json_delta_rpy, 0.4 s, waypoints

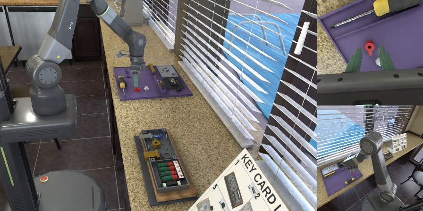R 478 112 925, 0 -1 -100, 27 96 -1, 34. Base. Camera 261 -1140 1544, 23 83 -51, 97 -24 5

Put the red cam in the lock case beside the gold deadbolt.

{"arm": {"position": {"x": 1.1, "y": -1.6, "z": -28.9}, "rotation": {"roll": 0.1, "pitch": 0.0, "yaw": 0.0}}, "base": {"forward": -0.1, "left": 0.0, "turn_left": 0.0}}
